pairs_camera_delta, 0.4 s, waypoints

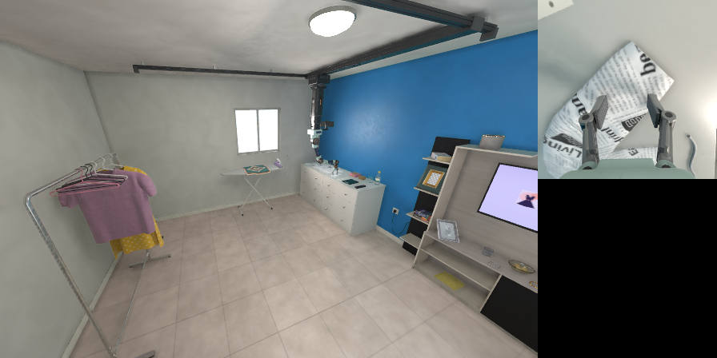R 1185 -84 3216, 2 94 35, -100 3 -1, 62. Base. Camera 1938, -2 -93 -36

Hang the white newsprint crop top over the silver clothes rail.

position x=+0 y=+14 z=+5 rotation rx=+0.0 ry=+0.0 rz=-0.1
